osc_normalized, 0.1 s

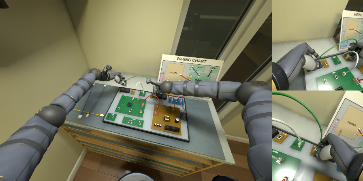R 629 -193 69, 12 25 -96, 92 -38 2, 0, tips 16 37 124, 16 59 125, 6 45 63, -10 42 56, -22 41 51. L 701 10 123, -23 -64 -73, -94 34 0, 2, tips 16 -34 124, 16 -58 126, 7 -44 66, -10 -42 59, -22 -41 53. Base. Camera 130 -9 626, 70 -8 -71, -11 -99 0

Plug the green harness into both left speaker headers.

[-0.002, 0.002, -0.005, 0.006, 0.011, 0.026, 1.00, 0.000, 0.000, 0.000, 0.000, 0.000, 0.000, 0.000, 0.000, 0.000, 0.000, 0.000, 0.000, 0.000, 0.000, 0.000, 0.000, 0.000, 0.000, 0.000, 0.000, 0.000, 1.00, 0.000, 0.000, 0.000, 0.000, 0.000, 0.000, 0.000, 0.000, 0.000, 0.000, 0.000, 0.000, 0.000, 0.000, 0.000, 0.000, 0.000, 0.000]
